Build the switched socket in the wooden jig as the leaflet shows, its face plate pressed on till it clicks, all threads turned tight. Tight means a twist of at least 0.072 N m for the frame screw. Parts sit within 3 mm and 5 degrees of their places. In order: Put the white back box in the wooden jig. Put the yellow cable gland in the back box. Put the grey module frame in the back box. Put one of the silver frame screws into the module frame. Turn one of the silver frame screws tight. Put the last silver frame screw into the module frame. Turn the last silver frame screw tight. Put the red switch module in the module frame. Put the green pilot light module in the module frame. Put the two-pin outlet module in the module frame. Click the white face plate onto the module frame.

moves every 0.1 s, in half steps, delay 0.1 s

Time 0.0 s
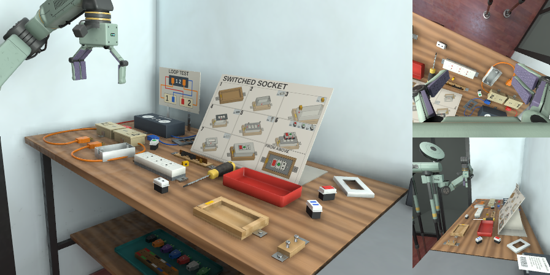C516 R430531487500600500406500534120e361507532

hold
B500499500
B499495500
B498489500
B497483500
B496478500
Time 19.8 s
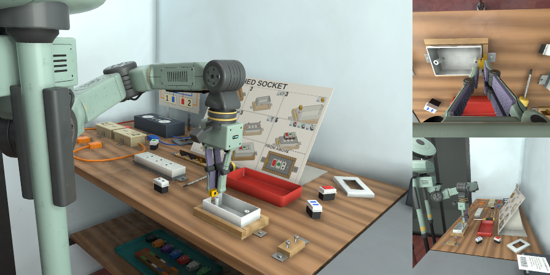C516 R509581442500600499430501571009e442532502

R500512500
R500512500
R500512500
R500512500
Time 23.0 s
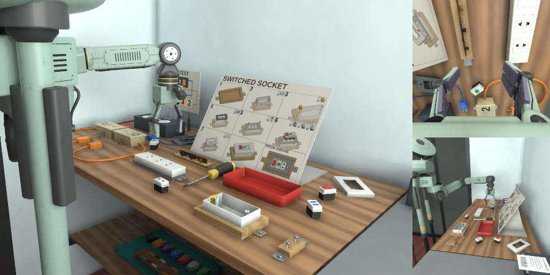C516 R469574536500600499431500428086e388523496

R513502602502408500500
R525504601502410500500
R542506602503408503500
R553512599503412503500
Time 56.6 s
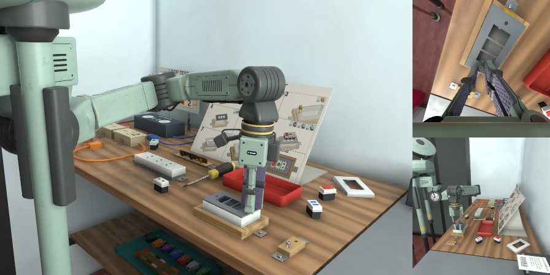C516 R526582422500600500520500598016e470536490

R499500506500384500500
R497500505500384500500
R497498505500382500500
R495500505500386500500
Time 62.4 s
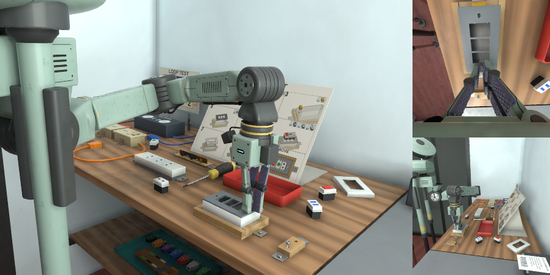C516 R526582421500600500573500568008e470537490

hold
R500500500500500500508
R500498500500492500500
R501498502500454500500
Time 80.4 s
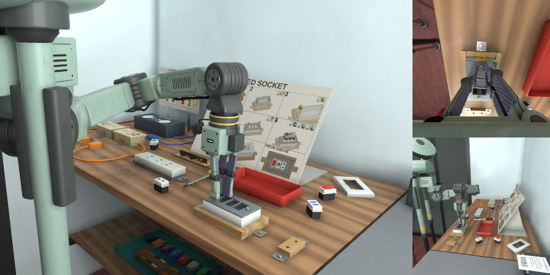C516 R510582436500600500565500576016e449539500

R501500504500426500500
R503500505500392500500
R501500506500380500500
R501500506500378500500
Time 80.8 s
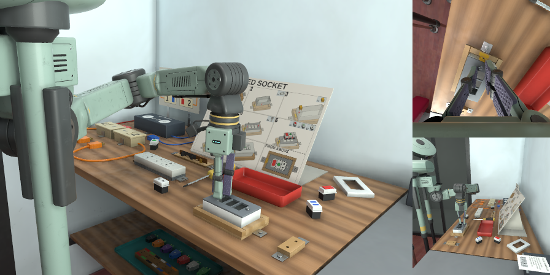C516 R511582437500600500526500597016e448535500

R498500508500380500500
R497500505500382500500
R497498505500380500500
R495498505500382500500
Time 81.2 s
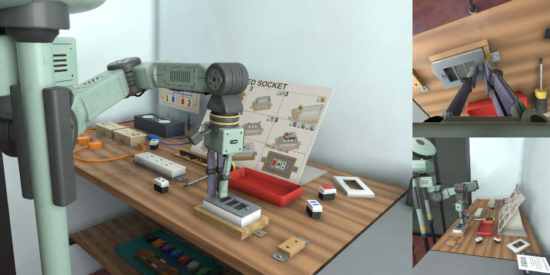C516 R510582438500600500441500581016e445528500

R493500503500380500500
R494500501500380500500
R494500501500382500500e485470494
R494500501500380500500e490490500
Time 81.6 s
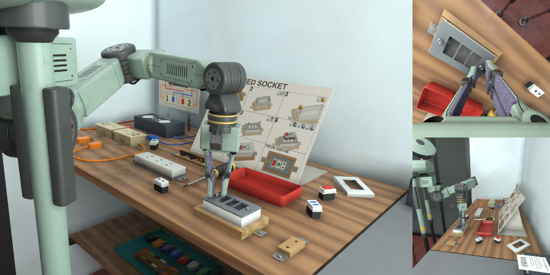C516 R509582439500600500400500506016e442519498

R493500496500380500500e496500501
R495500495500380500500e498502501
R497500495502382500500e500498500
R497500495502380500500e502502500
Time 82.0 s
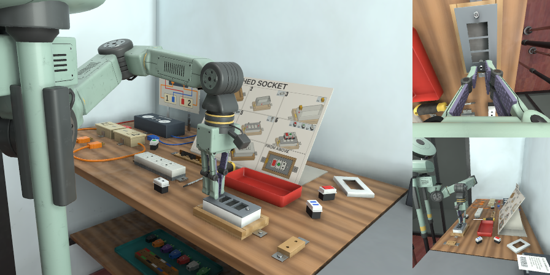C516 R508582438500600500432500427016e440517498

R497500493500378500500e502502500
R499500494500380500500e504502501
R501500494500378500500e504498499
R501500494500382500500e509502496
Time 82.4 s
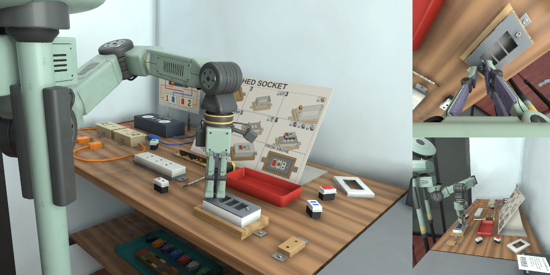C516 R507582437500600500513500401016e441517498

R503500495500382500500e507500497
R505500495500380500500e509502498
R507500497500378500500e508492494
R507500497500380500500e509502498
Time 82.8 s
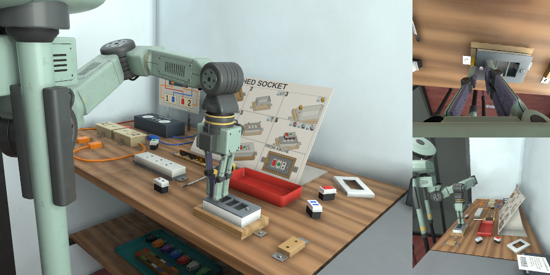C516 R508582436500600500585500447016e442517498

R506500499500378500500
R506500499500408500491e500478492
R502500500500452500500
R500500500
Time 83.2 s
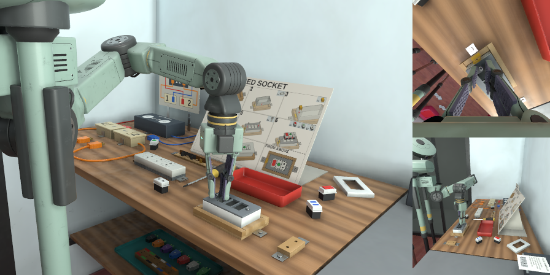C516 R510582436500600500596500529014e443514496

hold
hold
hold
R500500500500502500497
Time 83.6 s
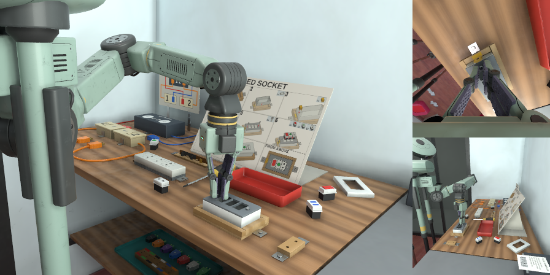C516 R509582436500600500595500531008e443514497

hold
hold
hold
hold
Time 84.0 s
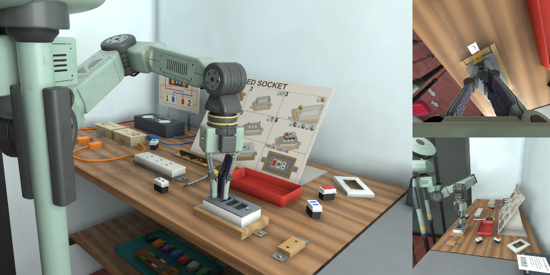C516 R509582436500600500595500530008e443514497

hold
R498500500500548500500
R496500501500598500500e507540512
R494500501500618500500
R493500503500620500500
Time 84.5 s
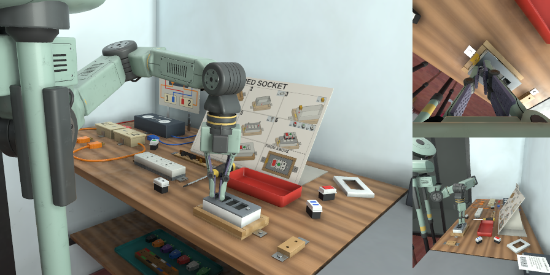C516 R509582436500600500599500485008e443518498

R495500503500620500500e505546512
R497500505500620500500
R497502505500622500500
R499500506500622500500
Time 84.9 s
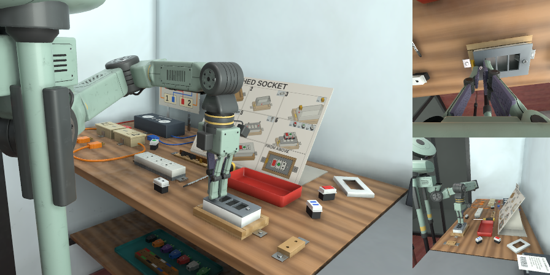C516 R507582437500600500541500409008e444530501

R499500506500620500500e507544506
R501500506500622500500e500512502
R503502507500618500500
R503500505500620500500e500502500
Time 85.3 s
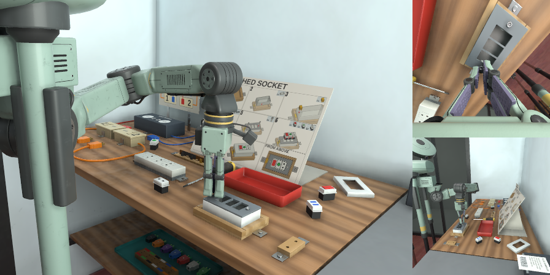C516 R507582438500600500466500406008e445534501

R505500505500618500500e498492500
R505500503500618500500
R508500502500620500500e500492500
R508500502498622500500e500492498
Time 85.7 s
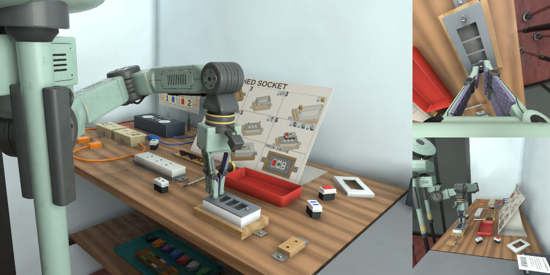C516 R508582439500600500403500478008e445534501

R508500500500618500500
R507500497500620500500e507496497
R505500497500620500500
R505500495500622500500e511508498
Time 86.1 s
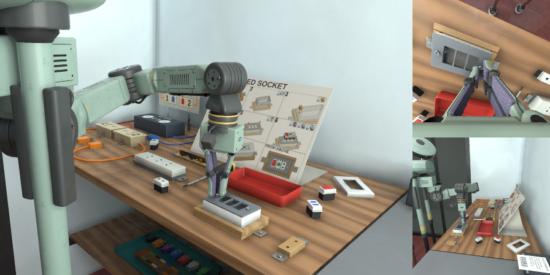C516 R510582439500600500414500551008e446534501

R505502495498620500500e505494497
R503500495498620500500
R501500494500618500500
R501502494500620500500
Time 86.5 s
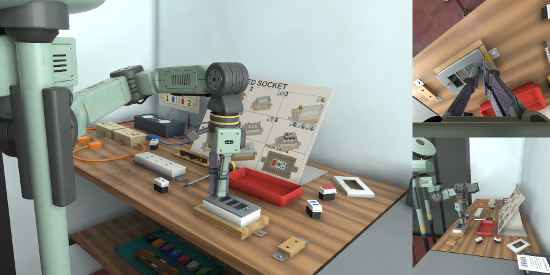C516 R510582437500600500497500600008e448536501

R499500494500618500500
R497500493498610500500
R499500498498572500500
hold
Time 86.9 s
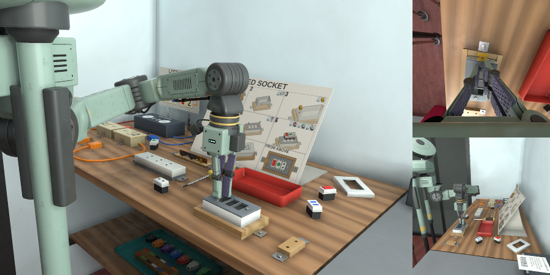C516 R510582436500600500563501578008e450540500

R500500500
hold
R500500500500500500508
hold
hold
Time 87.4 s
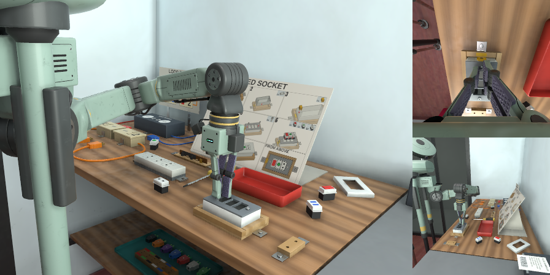C516 R510582436500600499566501575008e450541500

hold
R500500500500492500500
R501500502502450500500
R503500505502408500500
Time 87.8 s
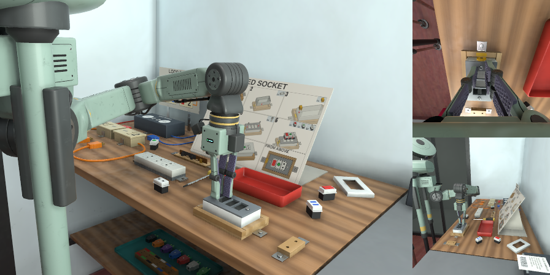C516 R510582436500600499565501576016e450541500

R503500505500388498500
R501500506500380500500
R499500506500380500500
R499498506500380500500
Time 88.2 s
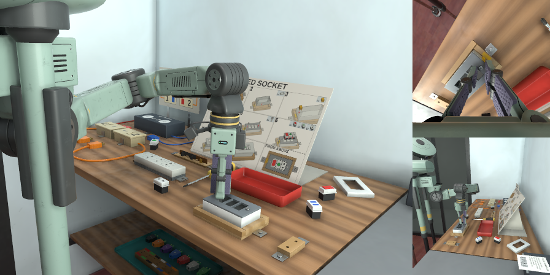C516 R511582437500600500495500600016e448535501

R496500507500380500500
R495500505500380500500
R495500503500382500500
R493498503500378500500
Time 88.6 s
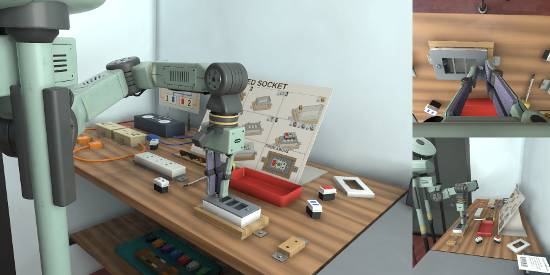C516 R510582438500600500420500560016e444527500

R493500503500380500500
R494500501500382500500
R492500498500380500500e491480496
R493500496500380500500e495488497
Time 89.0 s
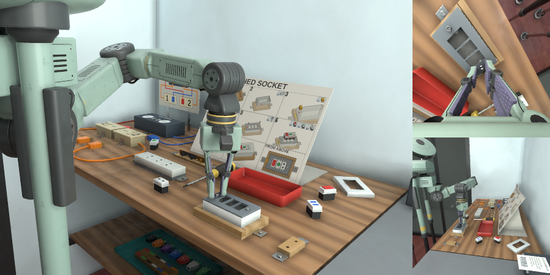C516 R509582439500600500403500476016e441518498

R495500495500382500500e500502500
R497500495500382500500e503498497
R497500493500382500500e504506501
R499500494500382500500e504500499
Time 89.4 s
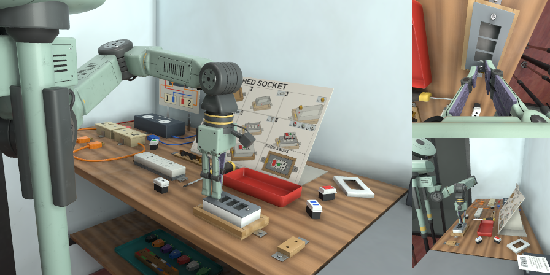C516 R507582438500600500457500410016e440517498

R501500494500382500500e509504498
R501500494502382500500e507496497
R501500494500380500500e505496497
R503500495500382500500e507496497
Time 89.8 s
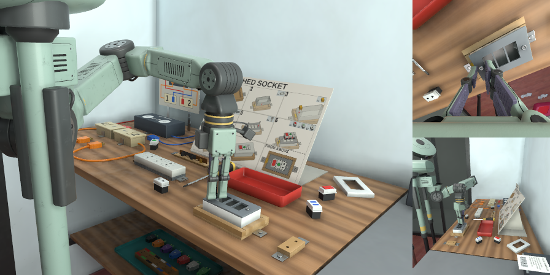C516 R508582437500600500542500409016e441517498

R505500495500380500500e509500498
R507500497500382500500e509502498
R506500499500382500500
R506500499500388500491
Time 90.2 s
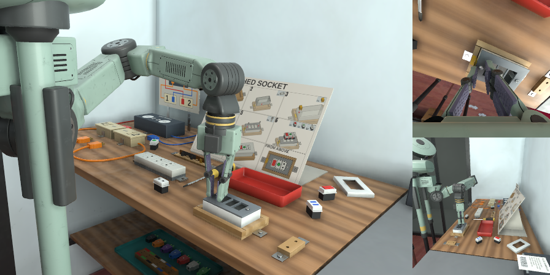C516 R509582436500600500599500485016e443515497

R504498499500432500500
R502498500500472500500e499494498
hold
hold
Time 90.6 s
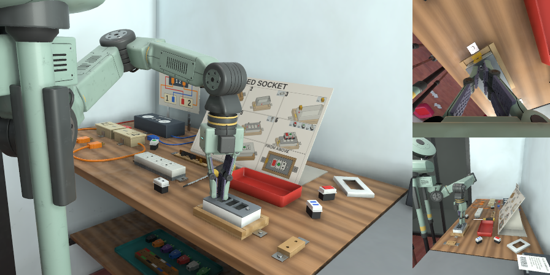C516 R509582435500600500597500526009e442512496

hold
R500500500500500500497
hold
hold
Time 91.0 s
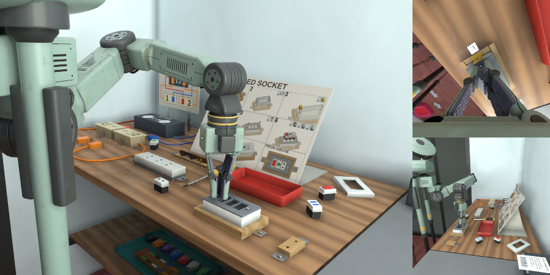C516 R509582436500600500596500526008e442512496

hold
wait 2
R498500500500550500500
R494500501500598500500
R494502501500618500500
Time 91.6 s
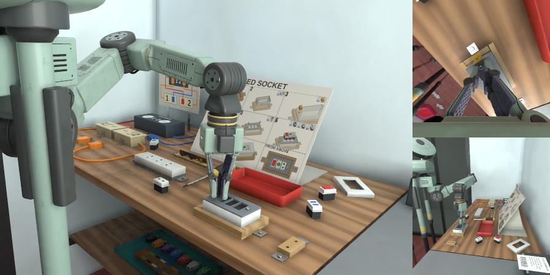C516 R509582435500600500600500502008e443516497

R493500503500618500500e505550515
R495500503500620500500
R497500505500620500500
R497500505500620502500
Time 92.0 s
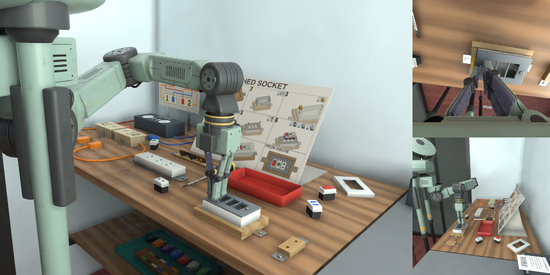C516 R508582436500600500574500433008e443523499

R498502508500618502500e508548508
R498502508500620500500
R501502506500618500500
R503500507500622500500e498502501
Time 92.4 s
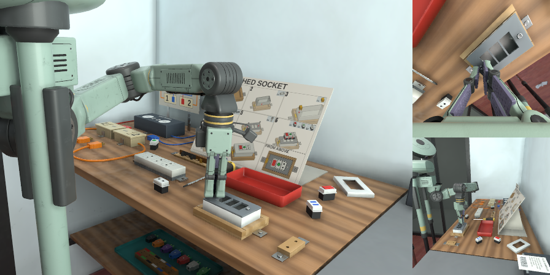C516 R507582437500600500497500400008e444533501

R504500507500622500500
R505500505500616500500e500500500
R507500504500618500500e500490498
R508500502500620500500e504500499
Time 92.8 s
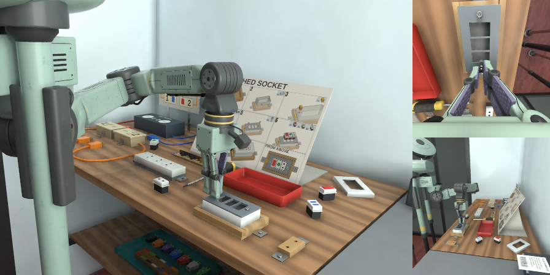C516 R508582439500600500414500449008e444533501

R508500502500618500500e504500499
R508502500498620500500e502496499
R507500497500620500500
R507500497500622500500e506500499
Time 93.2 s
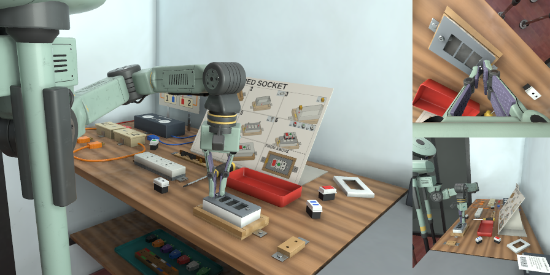C516 R509582439500600500402500522008e445533501

R505502495500618500500e504494499
R503500495500618500500
R503500495500620500500e506504499
R503500495498620500500e505496497
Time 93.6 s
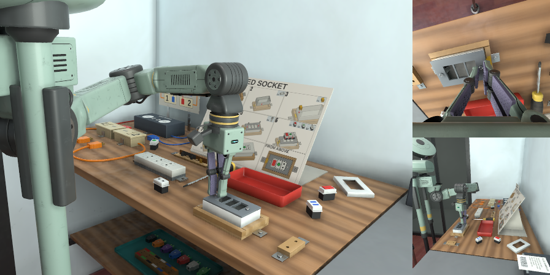C516 R510582438500600500454500589008e447534501

R499500494500616500500
R497500493500620500500
R497500493500614500500
R499500496500572500500
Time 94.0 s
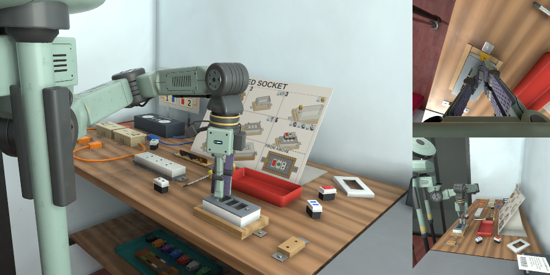C516 R510582437500600500539500592008e449537500

R500502498500526500508
hold
R500504500
hold
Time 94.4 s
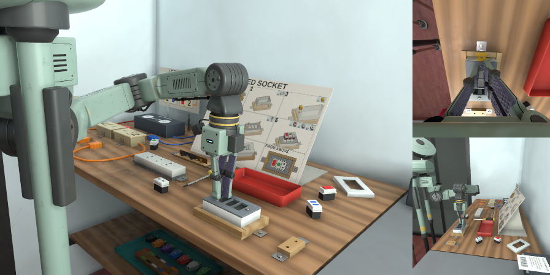C516 R510582436500600500567500575015e450539500

hold
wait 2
R500500502
R500498502500492500500
R501498502500452500500
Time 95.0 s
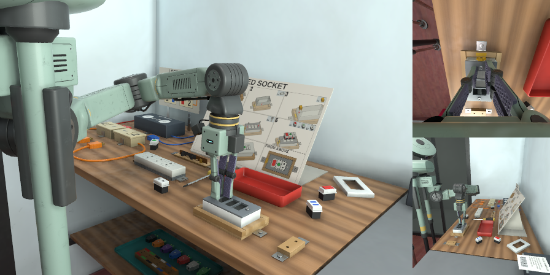C516 R510582436500600500565500576016e449539500

R501498504500408500500
R503500507500386500500
R501500506500384500500
R501500506500382500500
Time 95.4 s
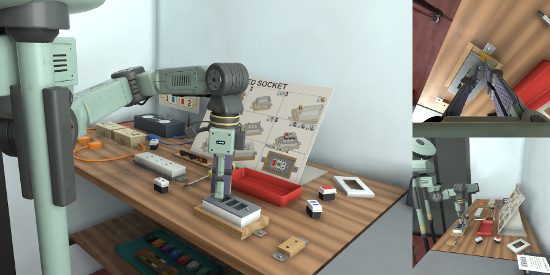C516 R511582437500600500496500600016e447533500

R499500506500380500500
R497500505500380500500
R495500505500382500500
R495500505500384500500
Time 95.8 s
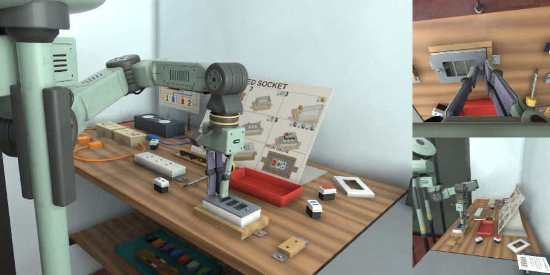C516 R510582438500600500421500562016e444525500

R493498503500380500500
R494498501500382500500
R494500501500384500500e489474493
R494500499500384500500e492490498
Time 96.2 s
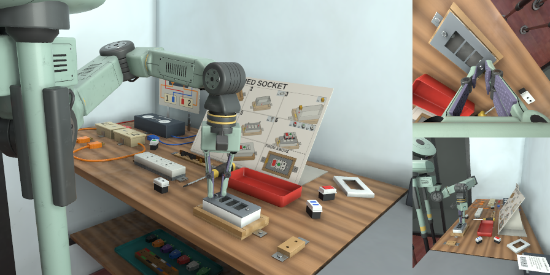C516 R509582439500600500401500489016e441518498

R493500496500384500500e498504501
R495500497500380500500e498500500
R497500495500382500500e502504500
R497500493502382500500e504500499
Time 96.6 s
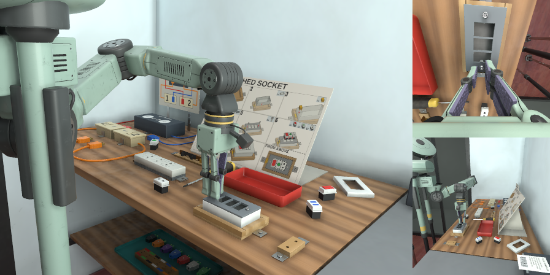C516 R507582438500600500453500412016e440517498

R497500493502384500500e506502499
R499500494500384500500e504500499
R501500494500384500500e503492497
R503500495500380500500e507498497
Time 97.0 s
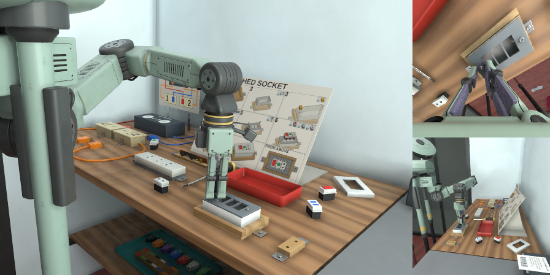C516 R507582437500600500536500407016e441517498

R503500495500382500500e507498497
R505500495500384500500e508504500
R505500497500384500500e507500497
R507500497500382500500e508506500
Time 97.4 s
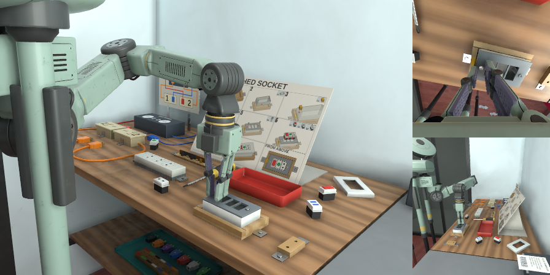C516 R508582436500600500591500458016e442517498

R506500499500392500491
R504500499500430500500
R502500500500474500500
hold
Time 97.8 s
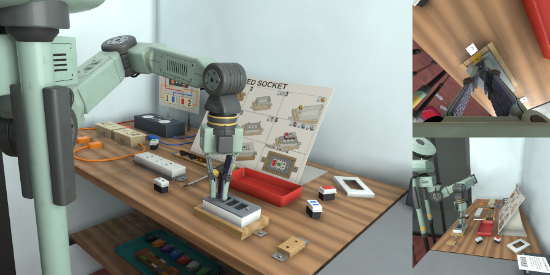C516 R509582436500600500598500519009e443515497

hold
R500500500500502500497
hold
hold
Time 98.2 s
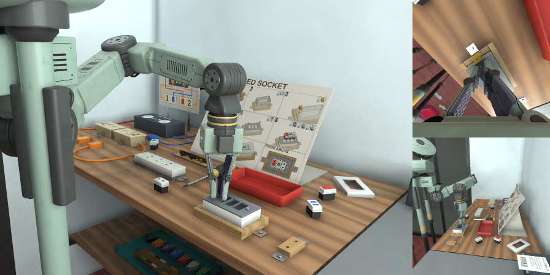C516 R509582436500600500598500519008e443515497

hold
hold
R498500500500548500500e504526507
R496500501500596500500
R494500501500616500500
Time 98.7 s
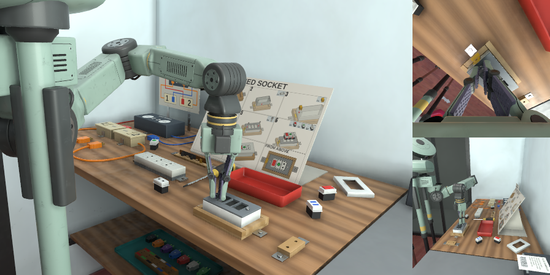C516 R509582436500600500600500496008e443517497

R495500503500616500500
R495500503500618500500e505546512
R497502505500618500500
R497502505500618500500
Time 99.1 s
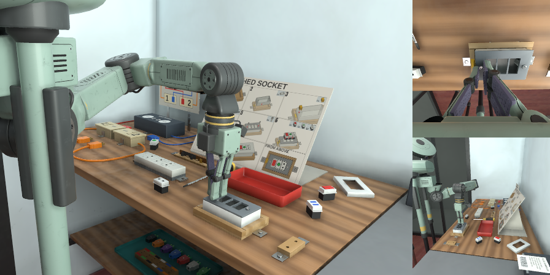C516 R508582436500600500562500421008e444526500

R499500506500616500500
R501500506500618500500
R501500506500618500500e498506501
R503500507500620500500
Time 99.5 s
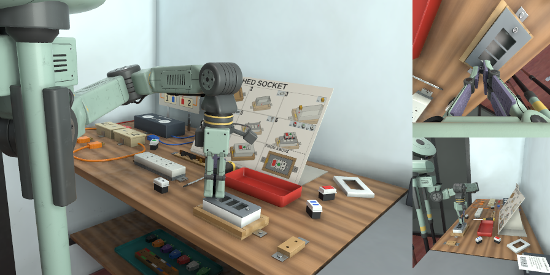C516 R507582437500600500480500402008e445534501

R503500505500618500500e502510500
R505500505500616502500e500496500
R505500503500618500500
R506500501500618500500e504502499
